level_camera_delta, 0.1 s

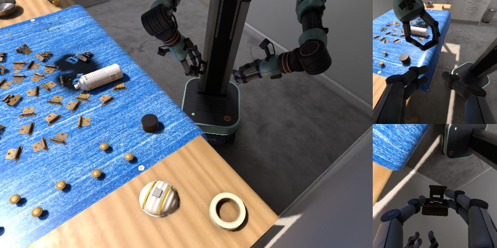R 67 607 695, 56 82 10, 9 -18 98, 39, tips 0 -27 146, 12 27 147, -12 31 147. L 208 562 632, -65 63 43, 60 8 80, 25, tips 0 22 145, 12 -20 147, -12 -20 147. Camera 1598, 4 81 59, 100 -5 0

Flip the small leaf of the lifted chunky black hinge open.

R541495477511496500485t500507498i500495499m500493499 L500500500475524517501t500500500i500500500m500500500
